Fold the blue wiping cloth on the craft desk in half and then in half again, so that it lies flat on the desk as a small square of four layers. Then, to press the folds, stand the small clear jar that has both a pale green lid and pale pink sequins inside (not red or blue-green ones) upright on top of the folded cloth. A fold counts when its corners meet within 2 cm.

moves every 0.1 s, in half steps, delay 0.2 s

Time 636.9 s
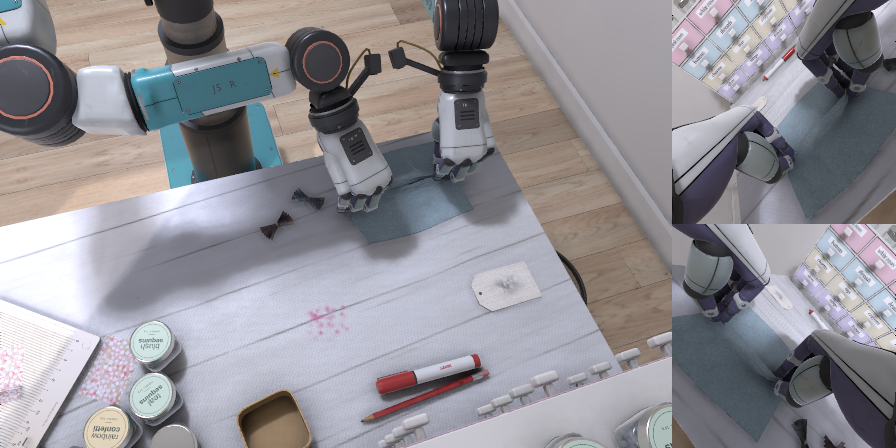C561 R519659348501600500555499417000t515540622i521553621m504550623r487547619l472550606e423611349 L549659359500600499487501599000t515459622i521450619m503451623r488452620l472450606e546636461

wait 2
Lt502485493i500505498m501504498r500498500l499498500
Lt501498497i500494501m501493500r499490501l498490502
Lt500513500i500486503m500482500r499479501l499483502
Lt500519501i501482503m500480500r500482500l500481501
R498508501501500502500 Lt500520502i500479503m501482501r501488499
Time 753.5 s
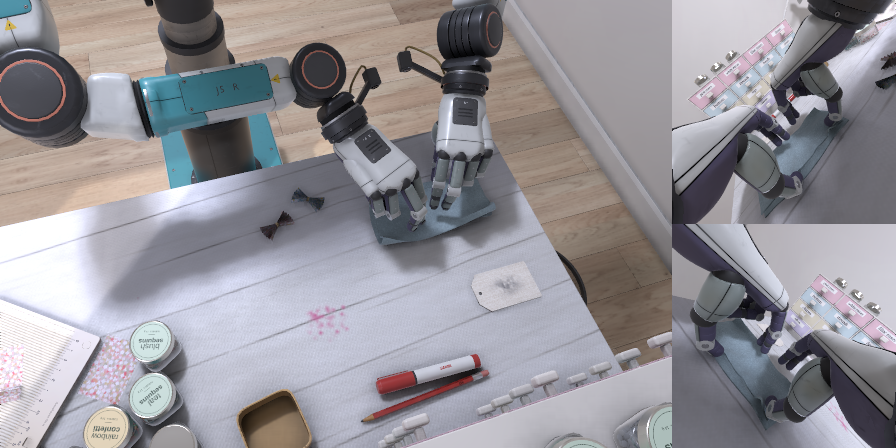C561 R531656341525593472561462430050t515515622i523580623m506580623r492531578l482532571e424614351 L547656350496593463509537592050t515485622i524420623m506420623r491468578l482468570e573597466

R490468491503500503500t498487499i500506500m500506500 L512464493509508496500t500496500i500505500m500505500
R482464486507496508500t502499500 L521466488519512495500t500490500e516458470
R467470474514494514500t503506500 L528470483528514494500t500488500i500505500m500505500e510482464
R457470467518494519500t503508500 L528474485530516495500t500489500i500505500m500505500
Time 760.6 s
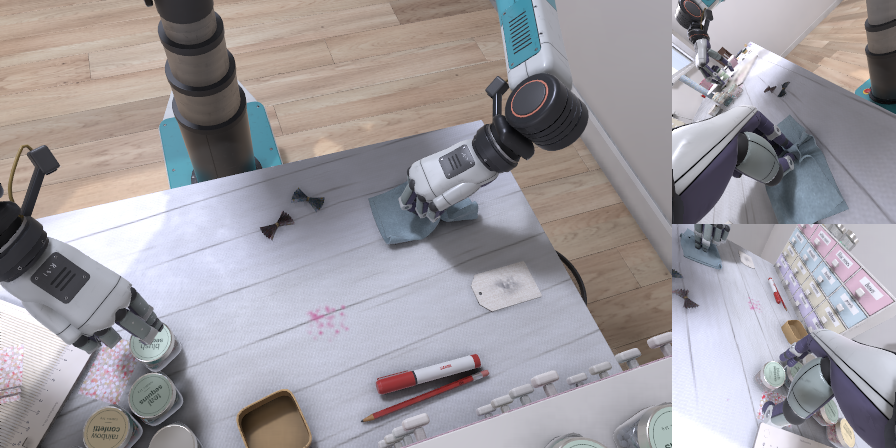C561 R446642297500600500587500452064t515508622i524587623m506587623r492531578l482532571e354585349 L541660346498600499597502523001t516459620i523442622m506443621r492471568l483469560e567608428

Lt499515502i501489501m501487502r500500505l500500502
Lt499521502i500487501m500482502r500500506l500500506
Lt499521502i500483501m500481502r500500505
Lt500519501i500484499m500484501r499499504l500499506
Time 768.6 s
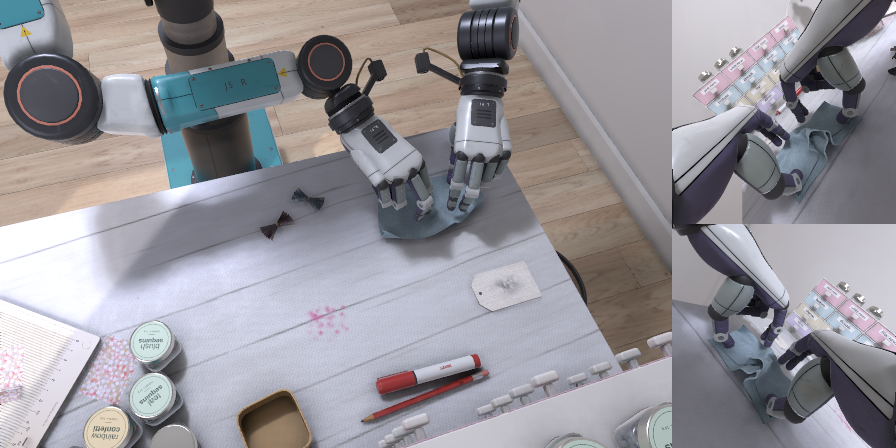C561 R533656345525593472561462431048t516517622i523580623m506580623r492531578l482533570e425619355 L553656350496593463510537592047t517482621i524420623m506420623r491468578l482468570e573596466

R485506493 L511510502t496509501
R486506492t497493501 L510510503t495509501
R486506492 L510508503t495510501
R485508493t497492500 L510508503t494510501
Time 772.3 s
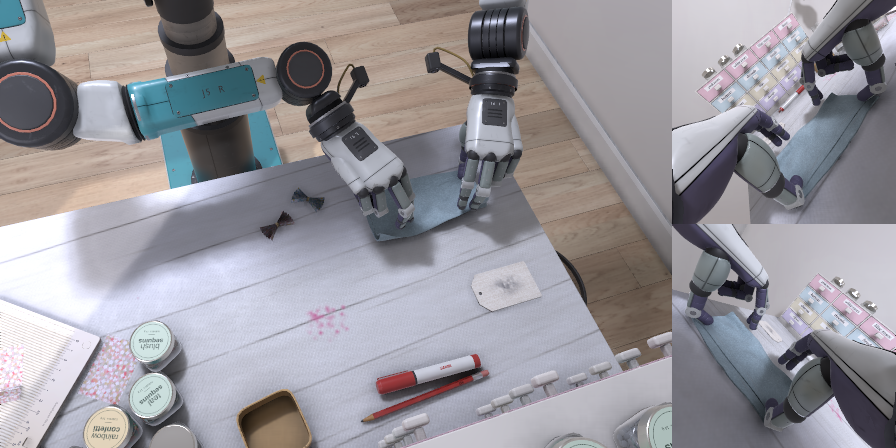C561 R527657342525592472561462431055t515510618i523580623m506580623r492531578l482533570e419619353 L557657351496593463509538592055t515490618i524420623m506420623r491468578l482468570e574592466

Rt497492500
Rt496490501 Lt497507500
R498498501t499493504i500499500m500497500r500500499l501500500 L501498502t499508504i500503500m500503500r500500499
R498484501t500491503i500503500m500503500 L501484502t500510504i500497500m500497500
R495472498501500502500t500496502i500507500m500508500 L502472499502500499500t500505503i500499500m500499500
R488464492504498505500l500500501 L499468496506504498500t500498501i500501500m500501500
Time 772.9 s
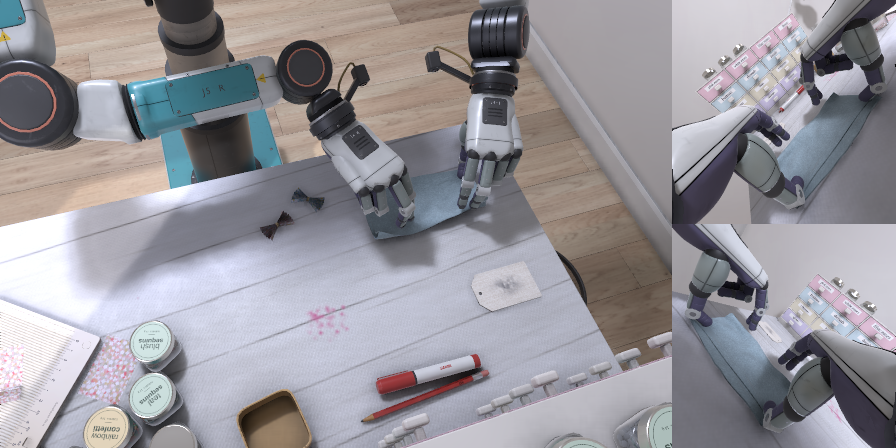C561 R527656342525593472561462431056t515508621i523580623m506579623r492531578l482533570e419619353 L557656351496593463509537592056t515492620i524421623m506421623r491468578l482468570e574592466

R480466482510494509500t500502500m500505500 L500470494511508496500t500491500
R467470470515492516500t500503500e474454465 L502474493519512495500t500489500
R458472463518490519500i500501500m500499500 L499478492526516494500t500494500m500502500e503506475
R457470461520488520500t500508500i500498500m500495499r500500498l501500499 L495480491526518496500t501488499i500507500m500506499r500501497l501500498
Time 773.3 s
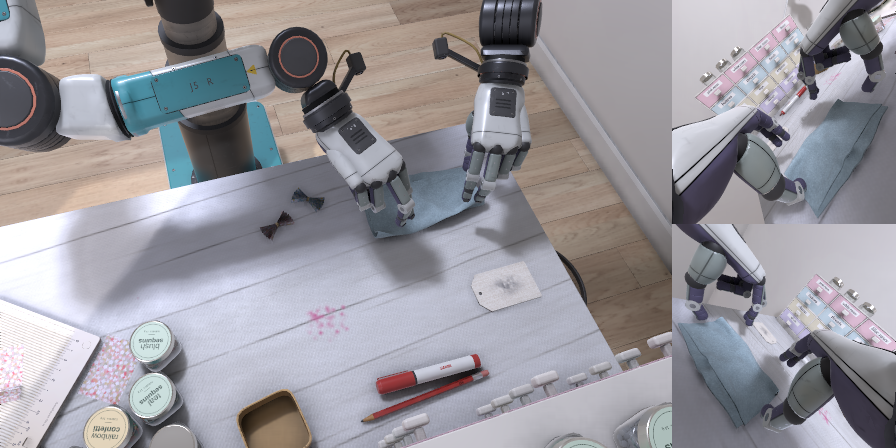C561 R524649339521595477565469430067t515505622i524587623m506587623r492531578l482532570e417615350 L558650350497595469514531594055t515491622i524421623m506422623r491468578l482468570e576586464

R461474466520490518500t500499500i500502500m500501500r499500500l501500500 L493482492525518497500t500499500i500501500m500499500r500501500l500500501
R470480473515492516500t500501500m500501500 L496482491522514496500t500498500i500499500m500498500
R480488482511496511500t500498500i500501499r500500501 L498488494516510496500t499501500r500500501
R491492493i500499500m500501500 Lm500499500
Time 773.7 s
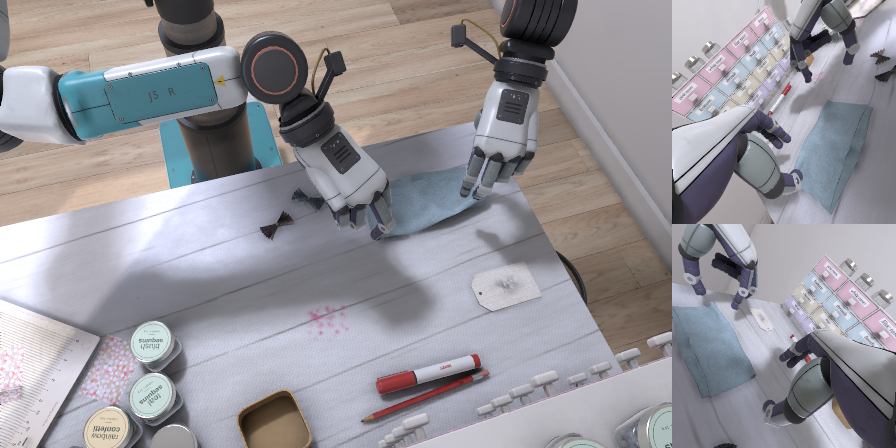C561 R514643331507600493574490433064t515508622i524588623m506586623r491531578l482532570e410603342 L557645349498600490528510596045t515484622i524424623m506423623r491469578l482468570e577590456

L500498500502502499500
L500498500
hold
hold
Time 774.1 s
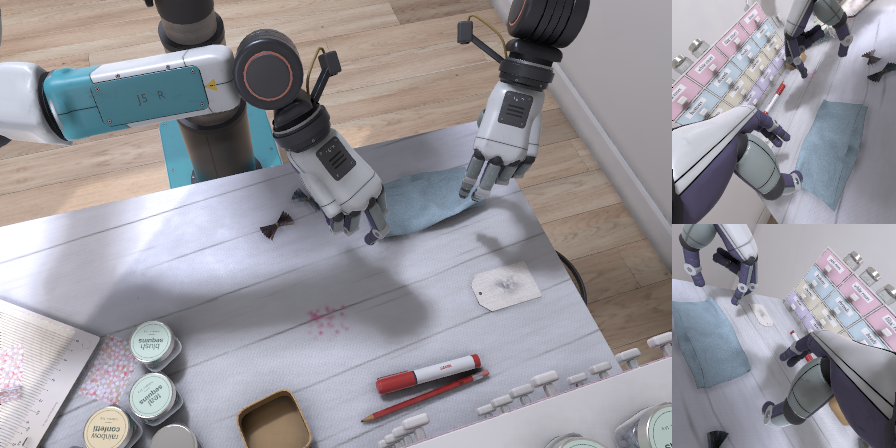C561 R513642330505600495574493433064t515508622i524587623m506587623r492531578l482532570e409602341 L557645348498600494530507595046t515483622i524422623m506422623r491469578l481468571e576591454

L490502502500512500500t500501500i500498500m500498500
R500500500 L483506500502526499500t500503500i500496500m500496500
L478508500501534497500m500497500
L477508502503536497500t500503500i500498500m500498500
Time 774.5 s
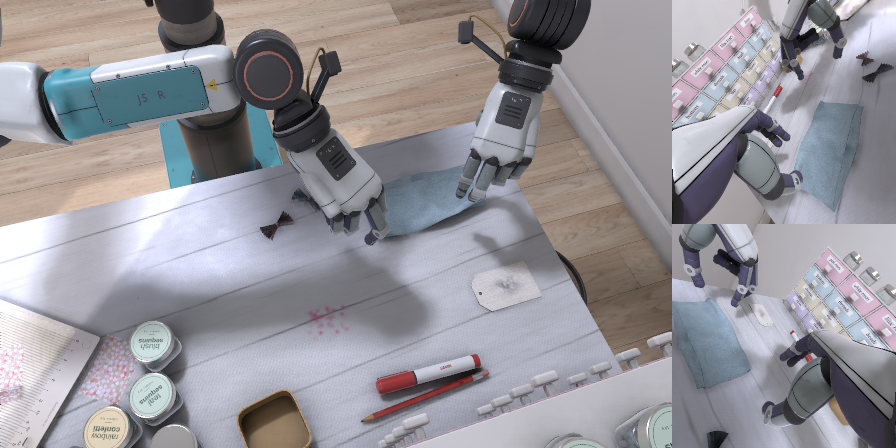C561 R513642330505600495574493433064t515508622i524587623m506587623r492531578l482532570e409602341 L555645348498600494536506593047t515483622i524421623m506421623r491469578l481468571e576592454

L477506502504536499500
L479508502504536499500
L477508500502536499500
L477506500502536499500
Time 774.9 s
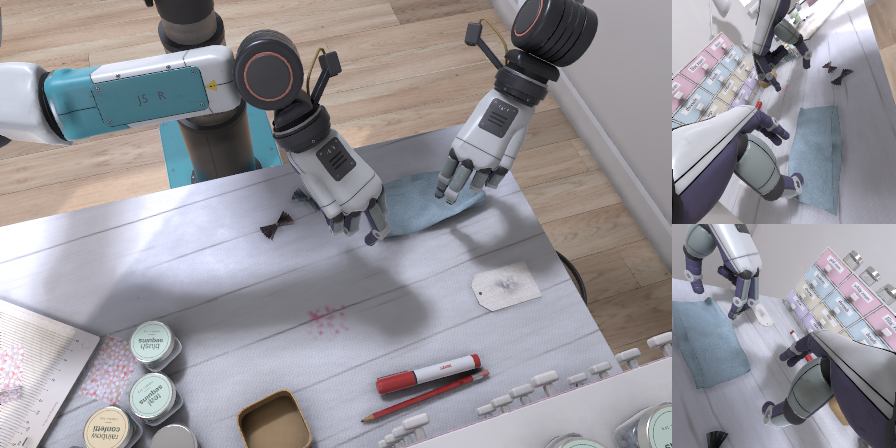C561 R513642330505600495574493433064t515508622i524587623m506587623r492531578l482532570e409602341 L551647349499600497560504580053t515486622i524419623m506419623r491469578l481468571e575596449

L479508502503536497500
L479508502503536497500
L478512500502536499500
L482516498502536499500
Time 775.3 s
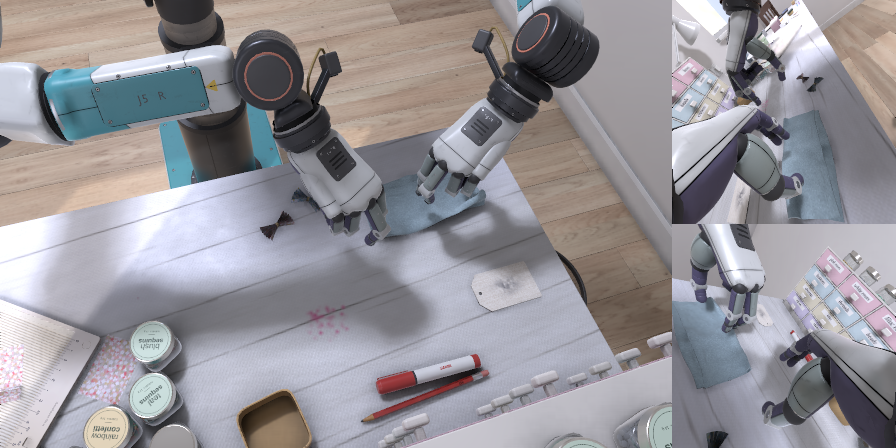C561 R513643330505600495574493433064t515508622i524587623m506587623r492531578l482532570e409602341 L545649349500600499582501557053t515487622i524419623m506419623r491469578l481468571e573602441

L487520499500534500500
L489526500500532500500
L491530499500522500500
L496526500
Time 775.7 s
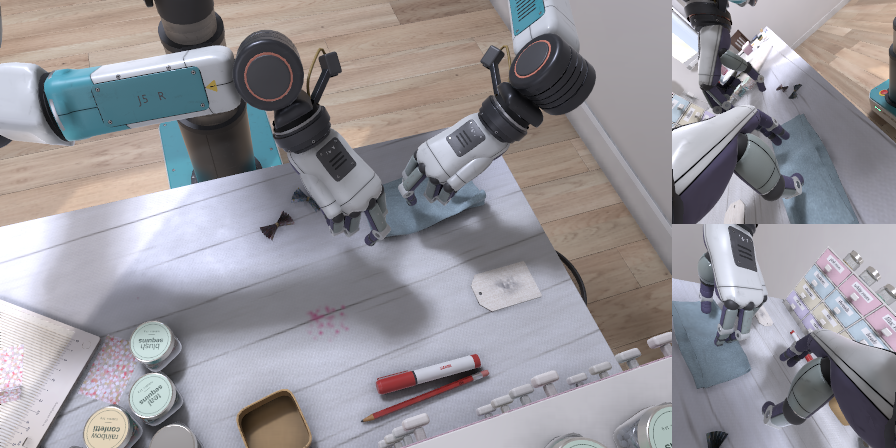C561 R513643330505600495574493433064t515508622i524587623m506587623r492531578l482532570e409602341 L542653349499600499593501536053t515487622i524419623m506419623r491469578l481468571e571605435

L500516500500502500500
hold
hold
hold
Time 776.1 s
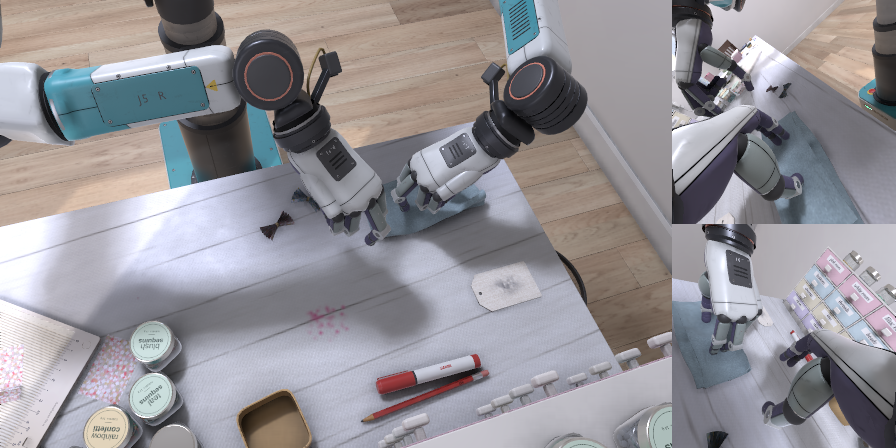C561 R513642330505600495574493433064t515508622i524587623m506587623r492531578l482532570e409602341 L541658348499600499596501529053t515487622i524419623m506419623r491469578l481468571e569608432

hold
L498502501
L498506501501500497500
L498508501
L500506500
L501506502
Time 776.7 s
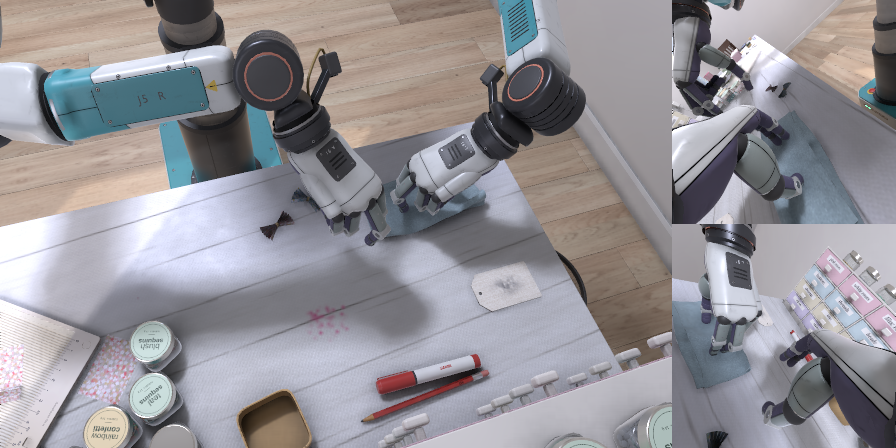C561 R513643330505600495574493433064t515508622i524587623m506587623r492531578l482532570e409602341 L541659348500600500596500529053t515487622i524419623m506419623r491469578l481468571e568609432

L501508502
L501510502
hold
L501508502
Lt500499501m500501501
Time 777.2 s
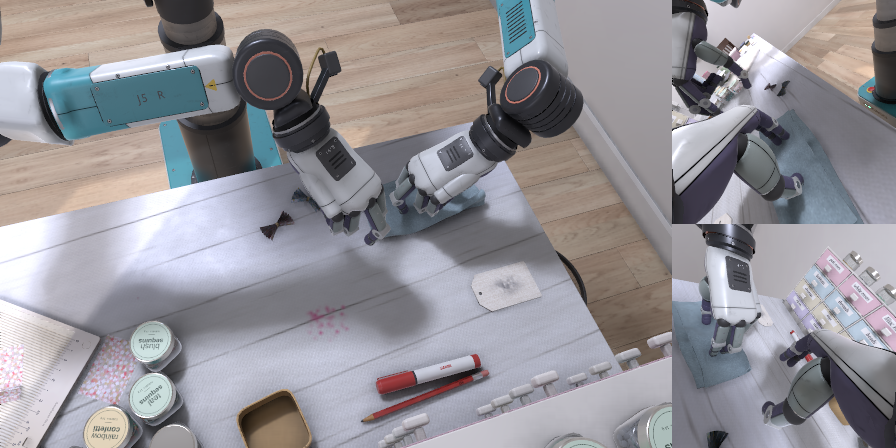C561 R512643330505600495574493433064t515508622i524587623m506587623r492531578l482532570e409602341 L541659348501600500596500529053t515486622i524419623m506418623r491469578l481468571e568609432

Lt500496500i500503500m500505500
L501506502t500492500i500507500m500508500
Lt500489500i500510500m500511500
Lt500490500i500510500m500512500
Lm500510500
Lt500495500i500507500m500505500
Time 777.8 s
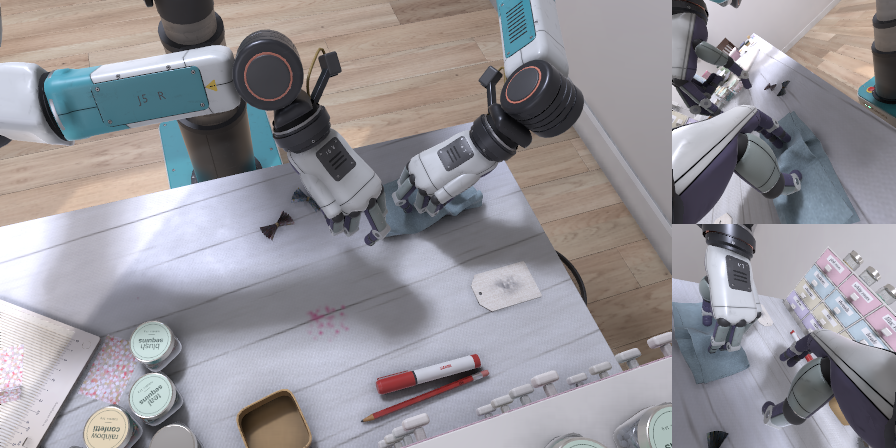C561 R513643330505600495574493433064t515508622i524587623m506587623r492531578l482532570e409602341 L541659348501600500596500529039t515481622i524426623m506427623r491469578l481468571e568609432

Lt500494500m500503500
Lt500497500
Lt501495500
L498508501t501495500
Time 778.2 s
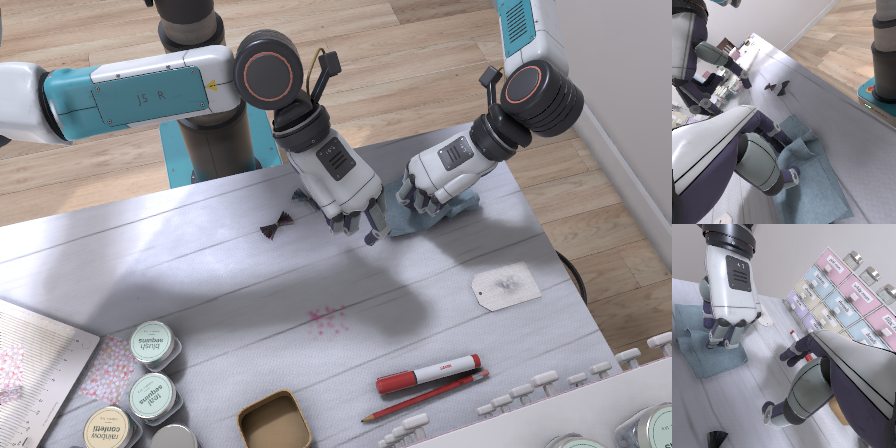C561 R513642330505600495574493433064t515508622i524587623m506587623r492531578l482532570e409602341 L542659348501600500596499530026t514475622i524434623m506434623r491469578l481468571e568609432

Lt501489497i499507498m500505498r500500498l501500499
Lt502479493i498513497m499510496r500501496l502501496
L499506503t503479492i498514497m499511496
Lt502488496i499508498m500506498r500501496l502500496
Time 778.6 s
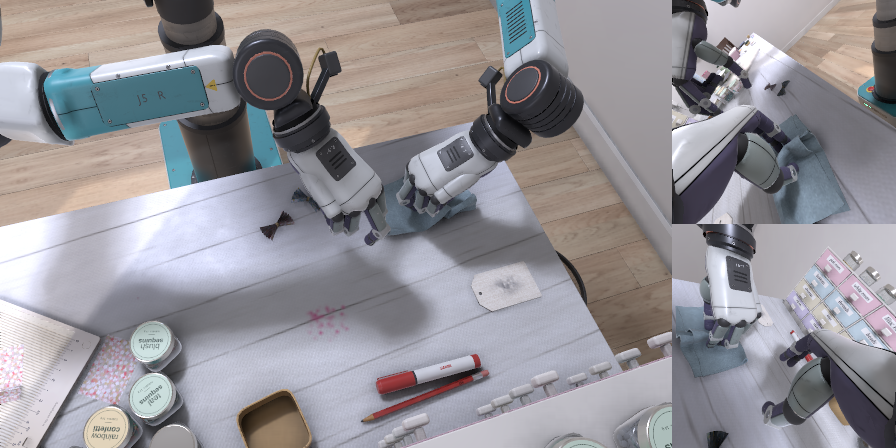C561 R513642330505600495574493433064t515508622i524587623m506587623r492531578l482532570e409602341 L541659348501600500596499529017t515469621i523438622m506437622r491469578l482468570e568609432

Lt500498500i500503499m500502500r500501496l502500496
Lt500500501i500502499m500500501r500501496l502500496
Lt500502502i501501500m500500502r500501496l501501496
Lt500502502r500501496l500501496
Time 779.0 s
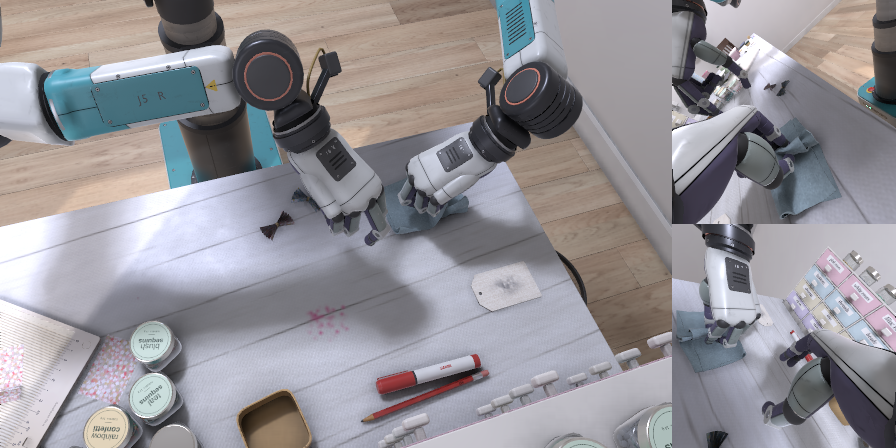C561 R513642330505600495574493433064t515508622i524587623m506587623r492531578l482532570e409602341 L541660348500600500596500529001t516460618i522444621m506443620r492470574l483469565e568609432

Lt500503502r500501496l500500498
Li500501500r500500497l500499501
Lt500501501m500500501r500499499l500499503
L501504502t500496499i499504499m500503500r500499500l500499504
L501506502t501490496i499507498m500506498r500500498l500500501
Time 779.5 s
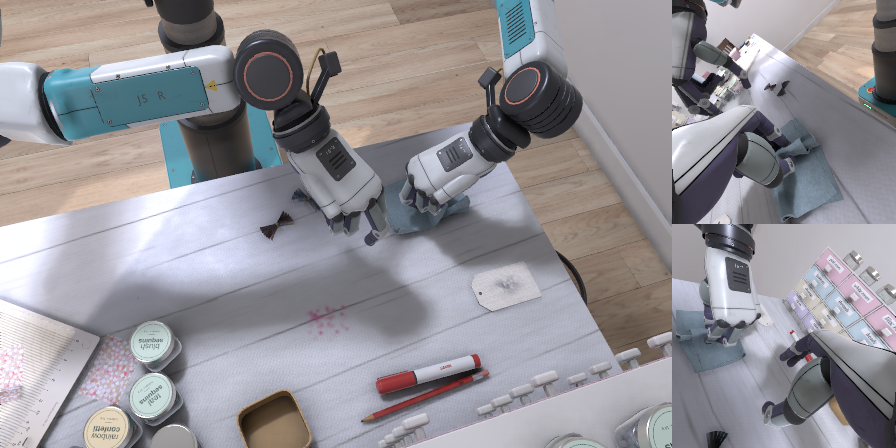C561 R513642330505600495574493433064t515508622i524587623m506587623r492531578l482532570e409602341 L541659348500600500596500529002t516461620i523445621m506444621r492471570l483469562e568609432

Lt501487494i499508497m500507497r500500496l501500498
Li499508497m500507497l501500497
L501508502t501487495i498508497r500501496l501500497
Lr500500496l500500498
Lr500500496l500500498
hold
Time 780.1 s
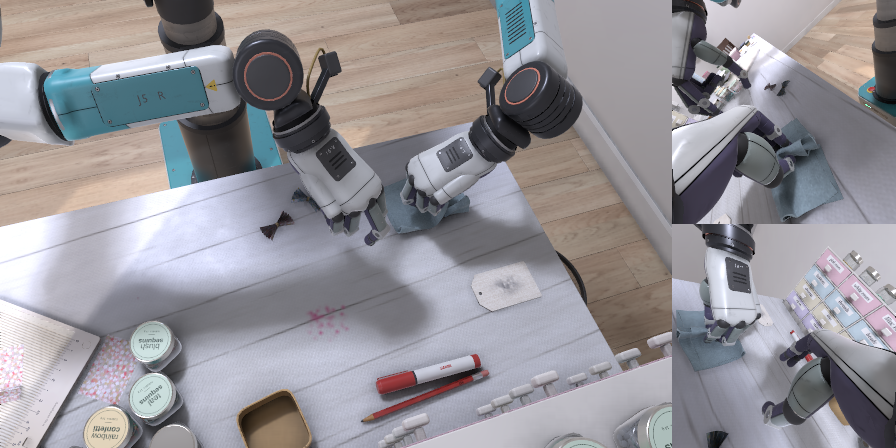C561 R512642330505600495574493433064t515508622i524587623m506587623r492531578l482532570e409602341 L541660348500600499596500530000t516461620i523446621m507446621r492471566l483469558e568609432

hold
L505488502506500487500
L508476503512500474500
L510468503511500468500
L510466505511500466500
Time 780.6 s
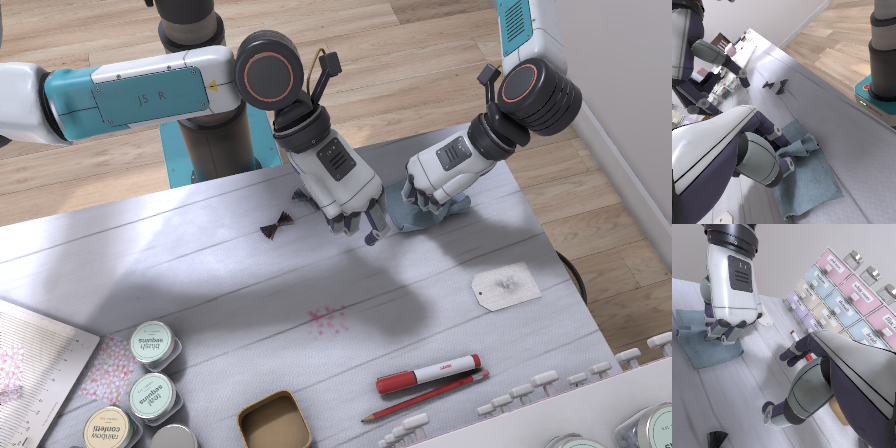C561 R513643330505600495574493433064t515508622i524587623m506587623r492531578l482532570e409602341 L542658348507600502595493529000t516461620i523446621m507446621r492471564l483469557e569608431

L513464506511500466500
L515464507512500465500
L519466505512500465500
L522468507511500466500
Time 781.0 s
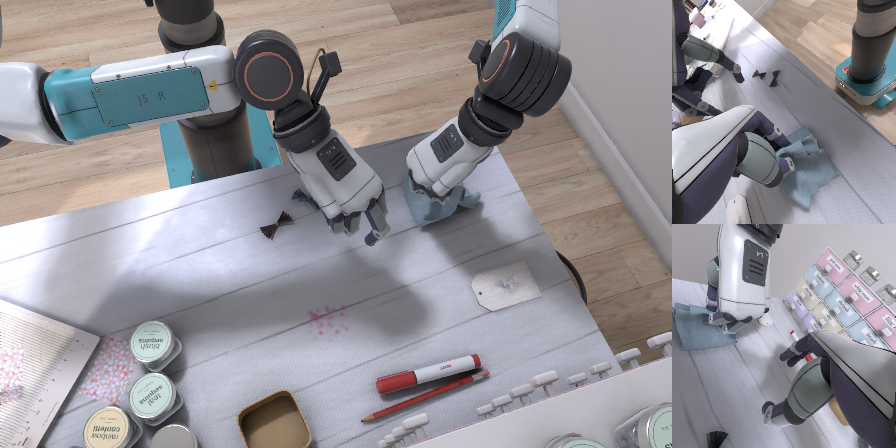C561 R513642330505600495574493433064t515508622i524587623m506587623r492531578l482532570e409602341 L546650350535593512589463527000t516461620i523446621m507446621r492471564l483469557e570602426

L524472508510500464500t501486494
L524474508511500466500
L522476507509500469500
L520478507507500474500
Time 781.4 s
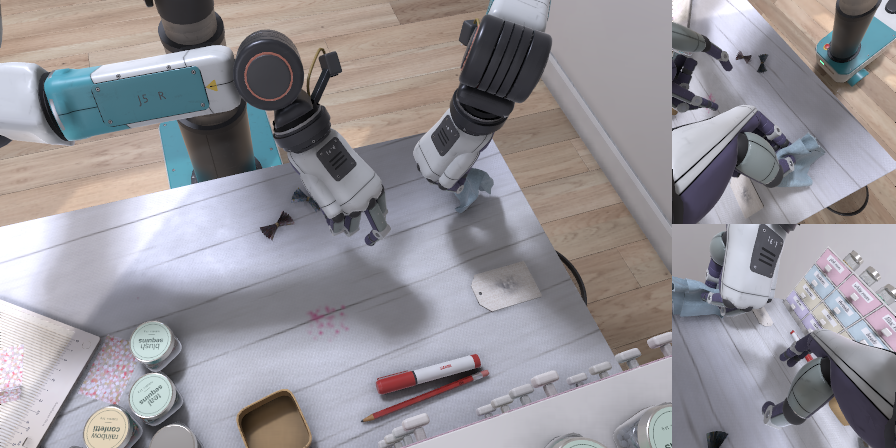C561 R513642330505600495574493433064t515508622i524587623m506587623r492531578l482532570e409602341 L553643352558579519576439523000t516461620i523446621m507446621r492471564l483469557e569599421

L511486506505500485500
hold
L500500500
hold
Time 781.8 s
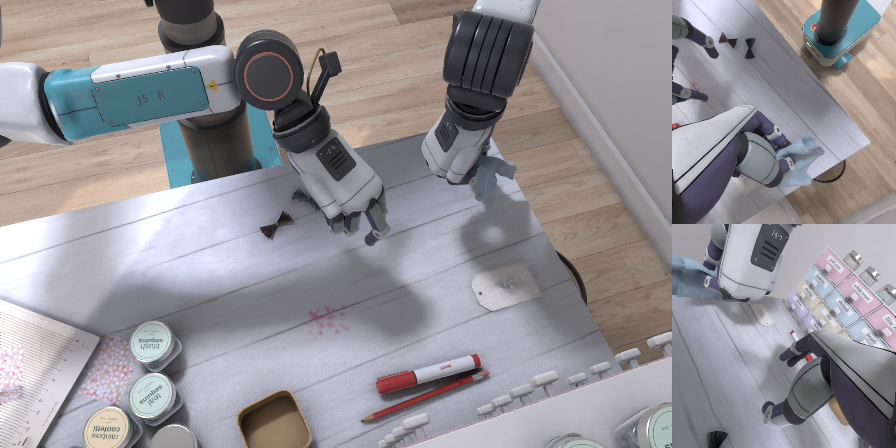C561 R513642330505600495574493433064t515508622i524587623m506587623r492531578l482532570e409602341 L556640353567571522568429521000t516461620i523446621m507447621r492471564l483469557e569598419

hold
hold
hold
hold
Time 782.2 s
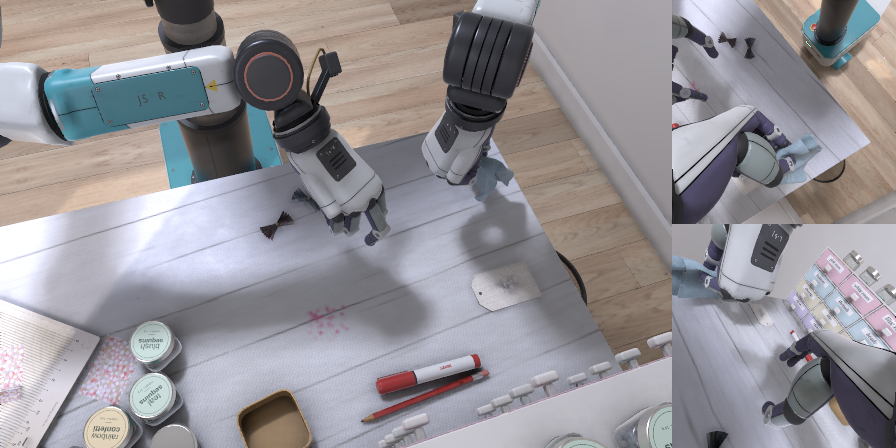C561 R513643330505600495574493433064t515508622i524587623m506587623r492531578l482532570e409602341 L556640353567571522568429521000t516461620i523446621m507447621r492471564l483469557e569598418

hold
hold
hold
hold
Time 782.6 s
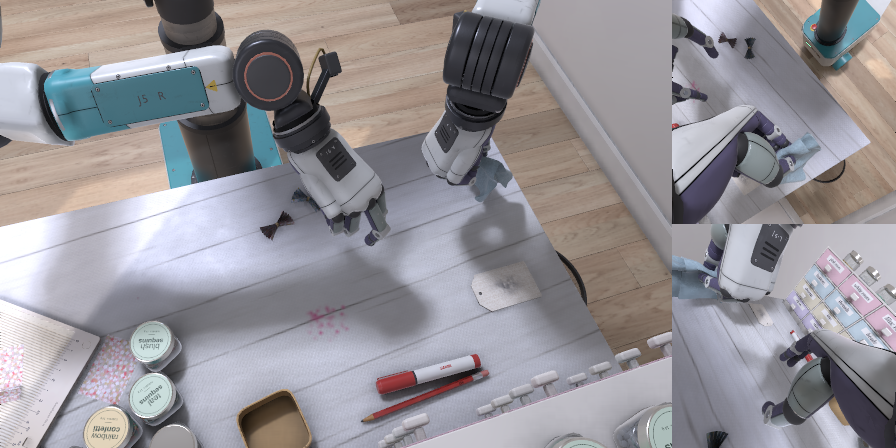C561 R513643330505600495574493433064t515508622i524587623m506587623r492531578l482532570e409602341 L556640353567571522568429521000t516461620i523446621m507447621r492471564l483469557e569598418

hold
hold
hold
hold
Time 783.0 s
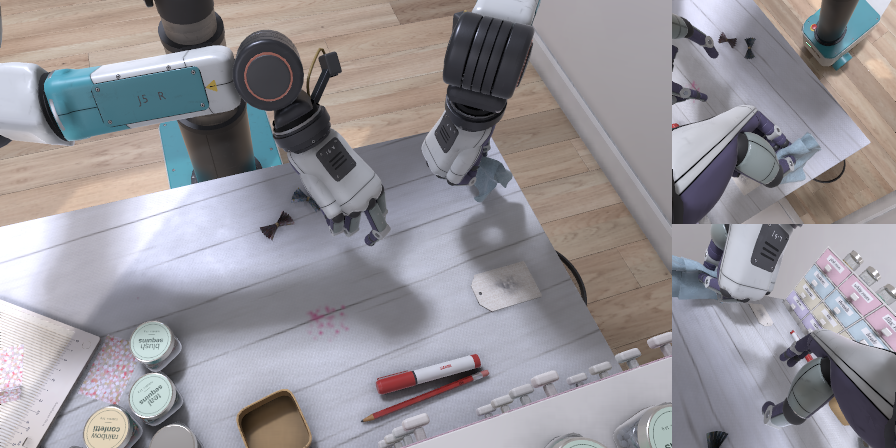C561 R513643330505600495574493433064t515508622i524587623m506587623r492531578l482532570e409602341 L556640353567571522568429521000t516461620i523446621m507447621r492471564l483469557e569598418

R479500491500496500500 L492518497
R458500480 L482536492499502498500
R439498470501494502500 L468534484497502499500
R430498467501492502500 L461524481496502500500
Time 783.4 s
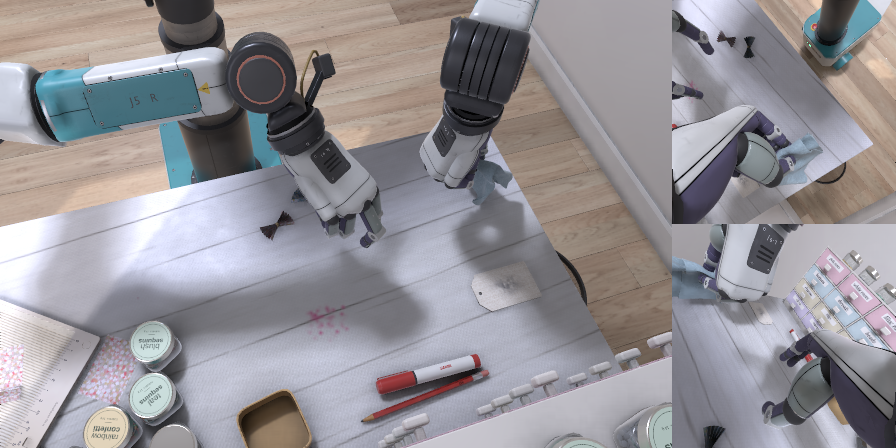C561 R508643328505600495575493434064t515508622i524587623m506587623r492531578l482532570e404602341 L554644352568570521567429521000t516461620i523446621m507447621r492471564l483469557e568600418

R426498464503492501500 L455518479497504499500
R426498462503492501500e425482501 L450514476497504499500
R426498462501492502500e428478502 L451512474495504504500
R424498465501494502500e432480507 L453514477493504509500
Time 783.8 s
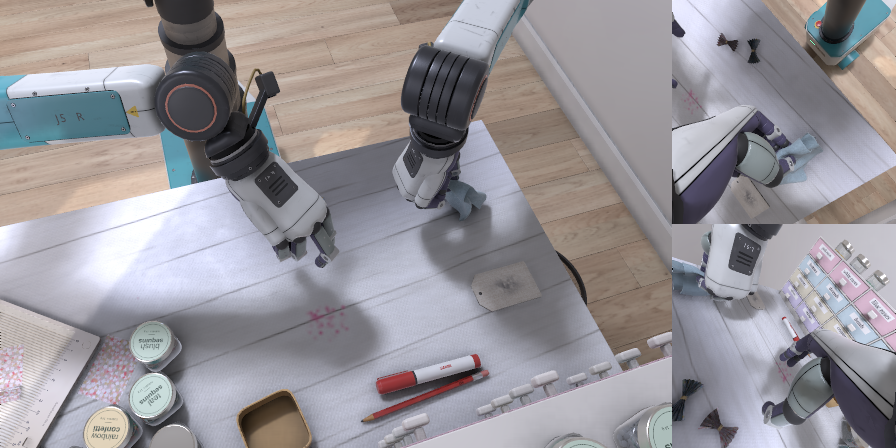C561 R492642320504600497579495439064t515508622i524587623m506587623r492531578l482532570e388599340 L545648347569570518567429521000t516461620i523446621m507447621r492471564l483469557e564603412

R424500465503494503500 L455514479490502519500
R426500464503492501500 L460514479488502524500
R426500464501492502500 L465518481490502523500
R426500462501492502500 L468518484493502520500
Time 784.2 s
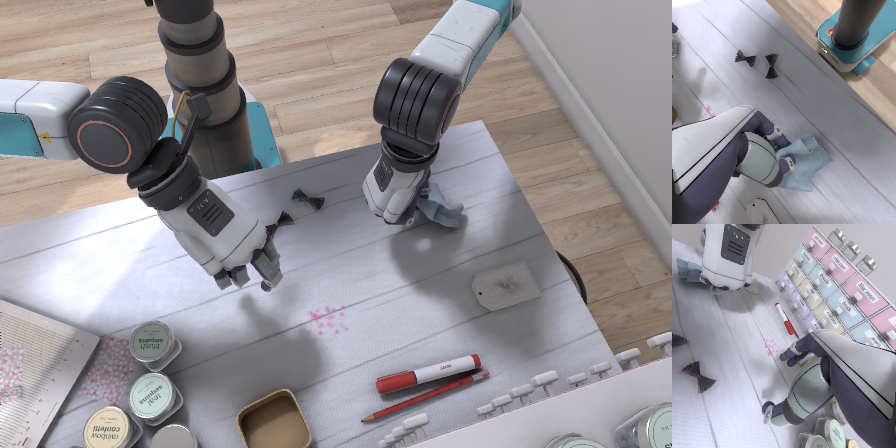C561 R478642313503600498582497443064t515508622i524587623m506587623r492531578l482532570e377596342 L536651342561578513574437523000t516461620i523446621m507447621r492471564l483469557e561606409

R426498462501492502500 L473518487494500517500
R426498464503494501500 L479516491496500512500
R428498463503494501500 L490508495
R429500465501492504500e463480514 L495502498499500503500
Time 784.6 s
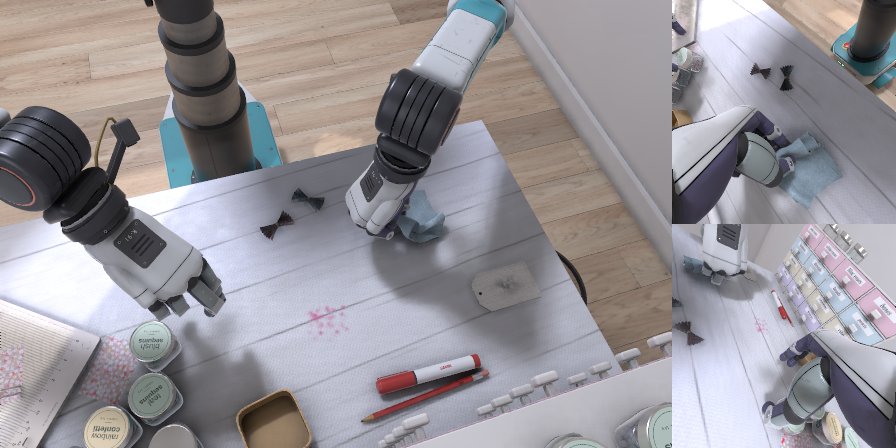C561 R459642304502600499586498448064t515508622i524587623m506587623r492531578l482532570e361592347 L528656338549587508583451526000t516461620i523446621m507446621r492471564l483469557e559610410

R442500473
R461498481501496502500 L501500502
R481498490
hold
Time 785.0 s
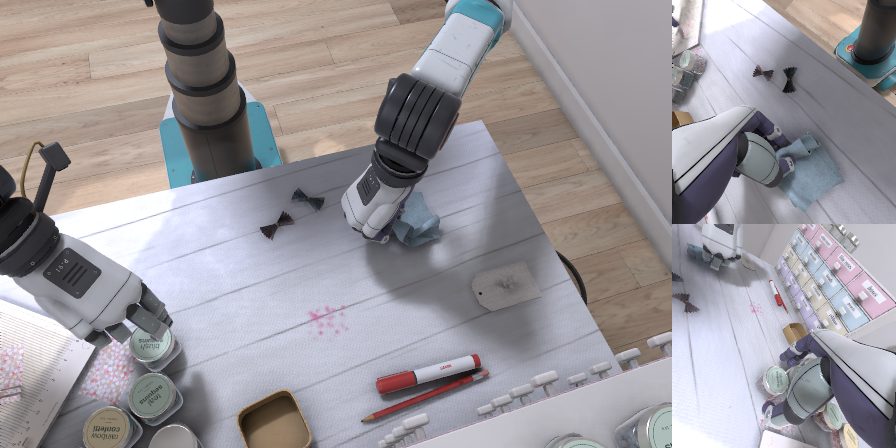C561 R448642298500600500588500452064t515508622i524587623m506587623r492531578l482532570e355590349 L527657338548587508584452526000t516461620i523446621m507446621r492471564l483469557e559610410

hold
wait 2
R509508496 L496498500t501489495i499506498m499504498r499500500l500500501
R518516491 L493496498t500499499i500497501m499495500r499500504l501501505
R523520487 L490496497t499511501i500487502m500486501r499500506l500499508
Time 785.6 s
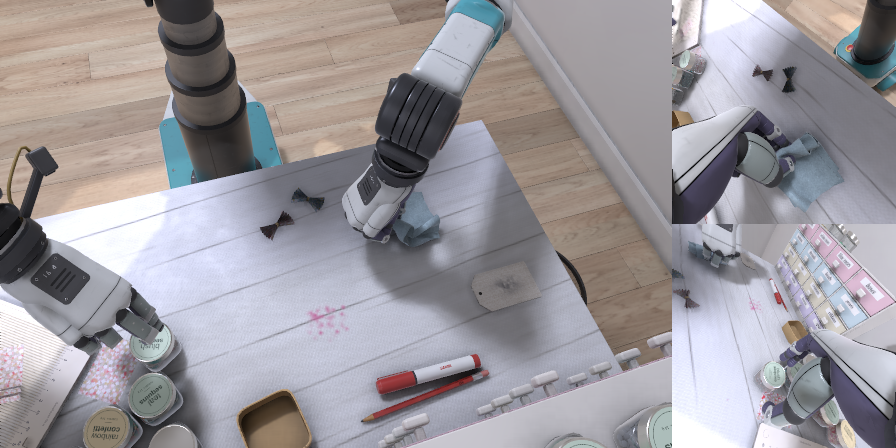C561 R446642297500600500588500452064t515508622i524587623m506587623r492531578l482532570e354589349 L528657338548587508584452526000t516461620i523446621m507446621r492471564l483469557e559610410

R524520489499502498500 L490496497t499515502i500488502m500483502r500498511l500499508
R518520491 L493496498t499516502i500487501l500499506
R512520493 L493494498t500509501i500491500r500498506
R507520497 L494494500t500503500i500495500m500498500l500499506
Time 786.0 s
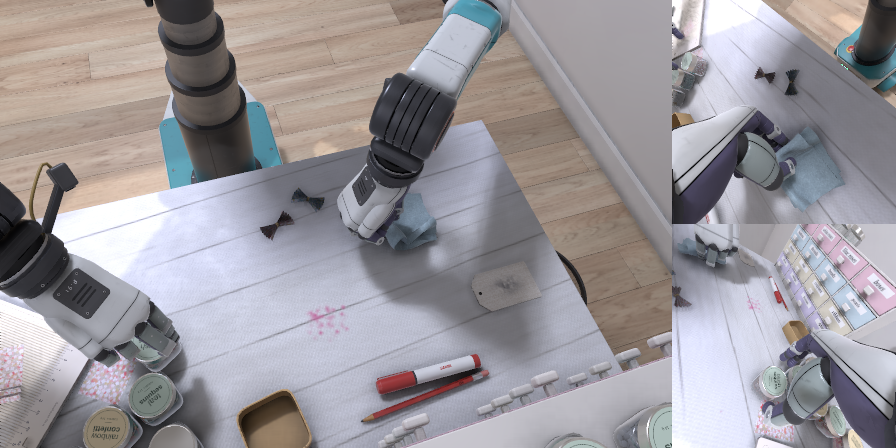C561 R451646295500600500588500452064t515508622i524587623m506587623r492531578l482532570e359592347 L526656337548587507584452526017t515468621i524437623m506435622r492471571l482469563e558611409

R503520501 L496492500
R500520500 L502486499498500511500r500500501
R500520500 L508482499497498525500
R501518502 L513480499497498531500
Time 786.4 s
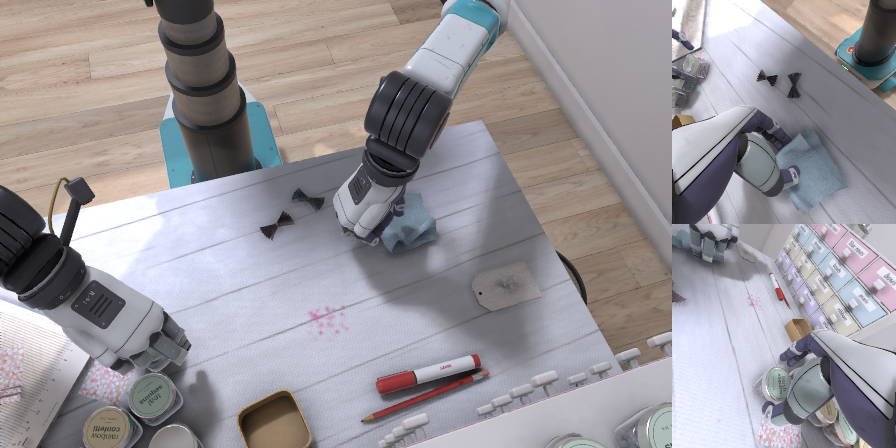C561 R452652294501600500588500452064t515508622i524587623m506587623r492531578l482532570e362595347 L524655337547588507584453526032t515476622i524429623m506429623r492469578l482468570e558610409

R500516500 L511478500498498533500
R497510499 L511478500499498530500
L510484498497498525500
L506492500499500513500
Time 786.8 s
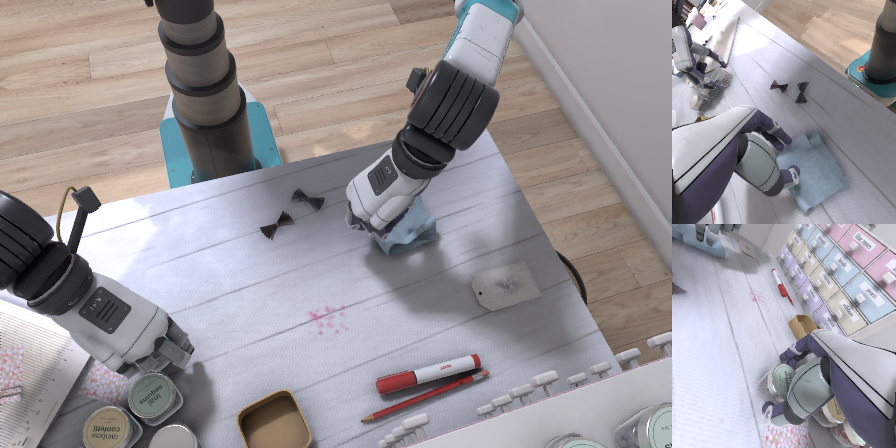C561 R453656294501600500588500452064t515508622i524587623m506587623r492531578l482532570e362596347 L526650337526596506592474528032t515476622i524429623m506429623r492469578l482468570e561610413

L501496502500500504500
hold
hold
hold
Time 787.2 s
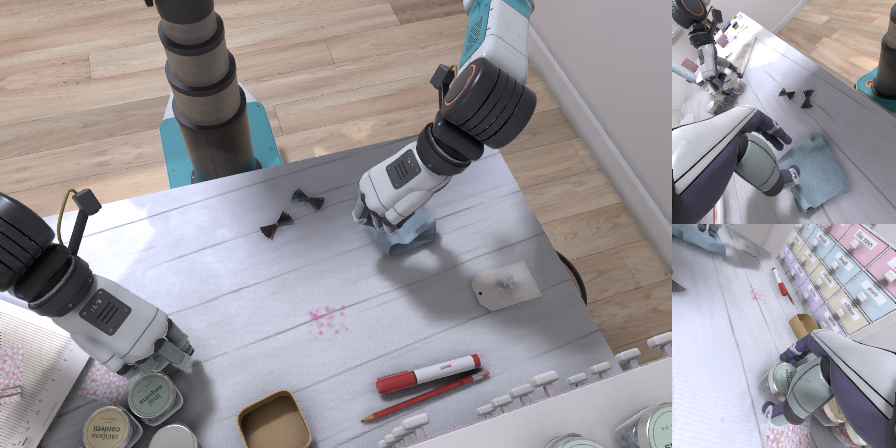C561 R452656293501600500588499452064t515508622i524587623m506587623r492531578l482532570e362596347 L527649336517598505594483529032t515476622i524429623m506429623r492469578l482468570e562610415

hold
hold
R500498500
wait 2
Rt500501500i500499500m500498500 L517502494497492508500t500502500i500498500m500499500
Rt500504500i500495500m500495500 L532508490495486515500t500505500i500495500m500495500
Rt500508500i500492500m500491500 L539512489494484517500t500507500i500493500m500493500
Rt500510500i500490500m500489500 L532514490494484517500i500495500
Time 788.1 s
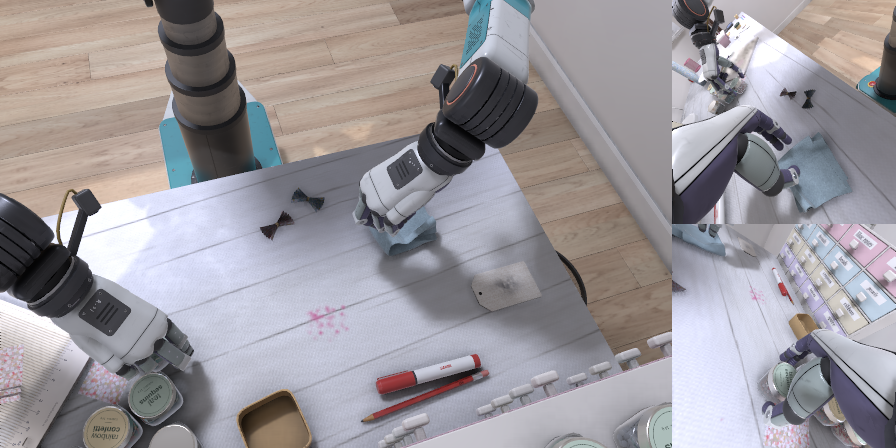C561 R452656293501600500588499452063t515508622i524586623m506586623r492531578l482532570e362596347 L529649335513599504593487533033t515477622i524428623m506428623r492469578l482468570e562611417

Rt500509500i500489500m500489500 L521522494496490512500m500497500
Rt500507500i500489500m500489500 L510528498496498506500e501506508
Rt500494500i500491500m500501500 L500530500497500503500
Rt500507498i499496499m500496498r500500498l500500499 L500526500
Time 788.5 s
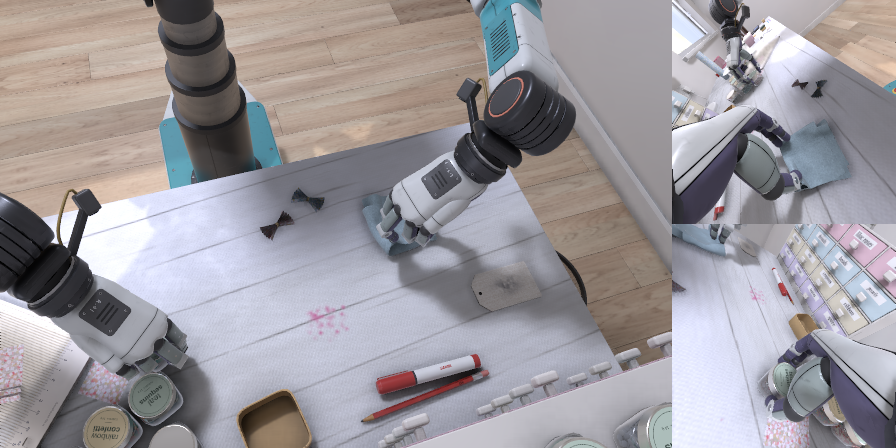C561 R452656293501600500588499452044t515516622i524576623m506575623r492531578l482532570e362596347 L534654333502600501591498541045t515483622i524422623m506422623r492469578l482468570e563613420

Rt502522495i499492499m499491497r500499496l501499497 L500514500
Rt503534491i498489498m499485495l502499496
Rt503529492i499487498r500499496
Rt502531490i498481496m500481494r500499496l502500496 L501498502
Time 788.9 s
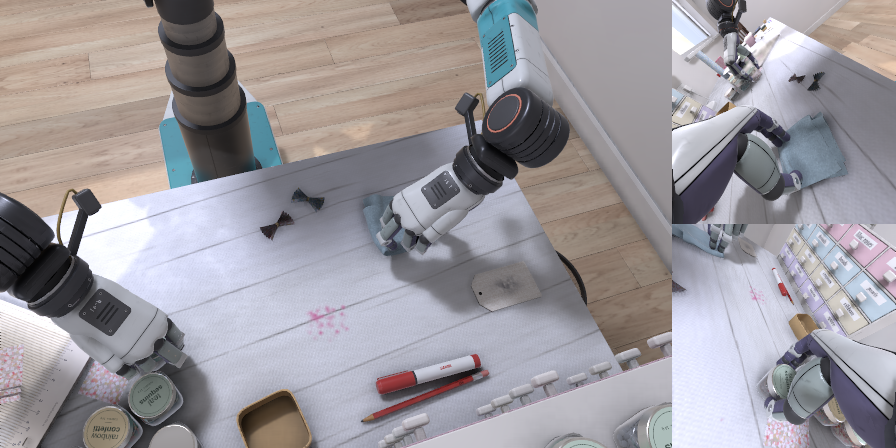C561 R452656293501600500588499452042t515517622i524573623m506574622r492531576l482532568e362596347 L534658333501600500591499541046t515483622i524422623m506422623r492469578l482468570e562614420

Rm500480494r500499496l501499496 L501482502
Rr500499496l501499496 L501462502
Rm499481494r500499496l501499496 L511450506499498503500
R500496500 L523446515501494502500
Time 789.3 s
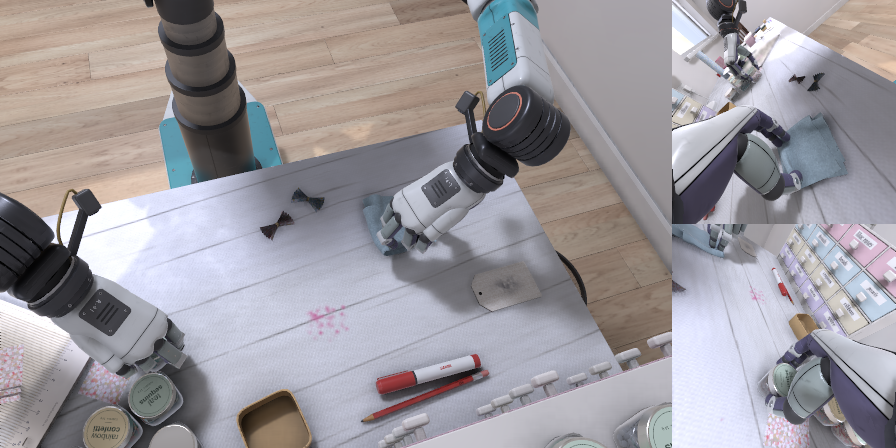C561 R452656293501600500588499452040t516517622i524572623m506573623r492530572l483531563e362596347 L535656334501600500591499541046t515483622i524422623m506422623r492469578l482468570e563612420

R504482505i498483496r500499496l500500497 L545450528500486500500
R505468509 L564456538500480500500
R507458512m500482494r500499496e496476495 L573460545500478500500
R507454512r500500496l500501499 L574462542500478500500
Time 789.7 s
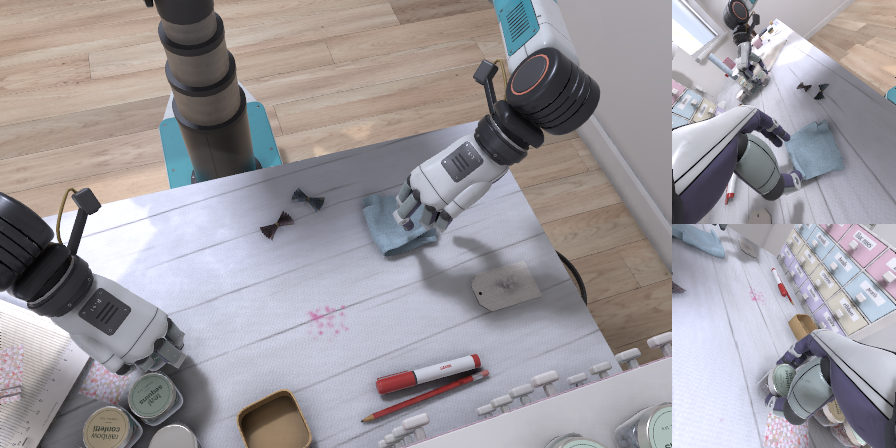C561 R453654294501600500588500452040t516517622i524572623m506572623r492529569l484530559e362595347 L542645338500600500588500548046t515483622i524422623m506422623r492469578l482468570e568607428

R506460510 L571464541500478500500
R505470509 L566468539500480500500
R504480505 L550474530500486500500
Rr500500497l501500500 L533482519500490500500
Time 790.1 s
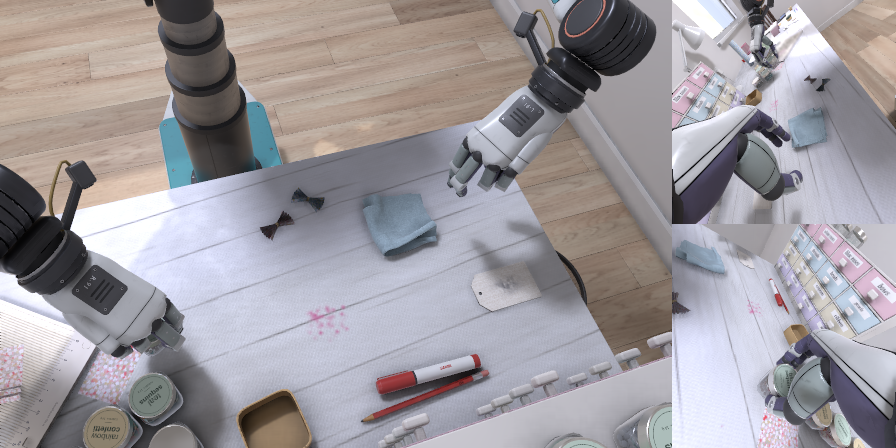C561 R454646296501600500588499452040t516517622i524572623m506572623r492528566l483531557e361591346 L556637346500600500580500561046t515483622i524422623m506422623r492469578l482468570e573601438

L516492509
L505496502
hold
hold
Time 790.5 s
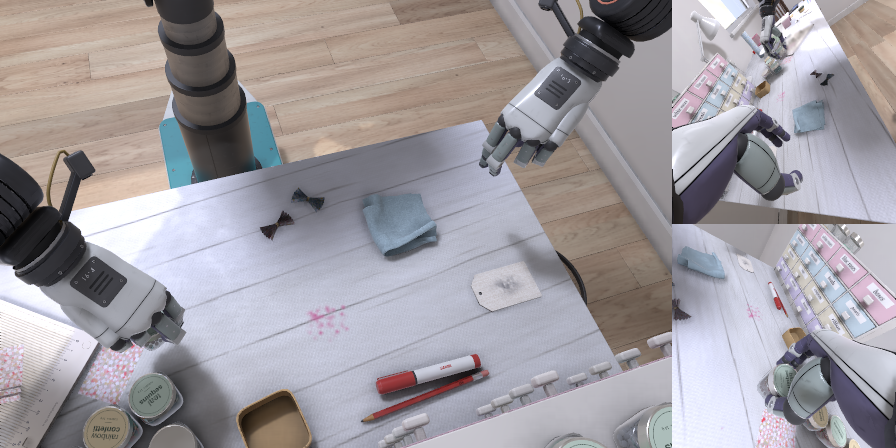C561 R455643297501600500588499452040t516517622i524572623m506572623r492528564l483531557e361591346 L564633351500600500574500567046t515483622i524422623m506422623r492469578l482468570e575597444

R520500512
R542498525500502500500
R563498540
R576498548501502502500
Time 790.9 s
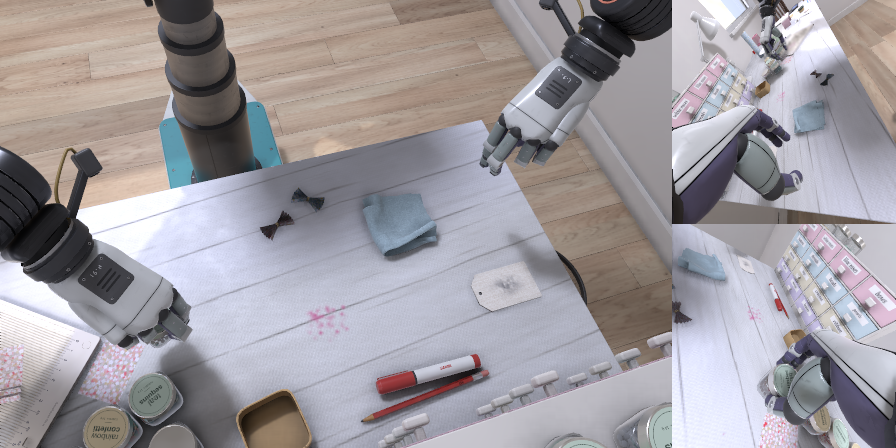C561 R459643299501600500587499451040t516517622i524572623m506572623r492528564l483531556e363591345 L564633351500600500574500567046t515483622i524422623m506422623r492469578l482468570e575597444

R584498551500504500500
R586498553e563510480
R587500554500502500500e570508482
R589498554500502500500
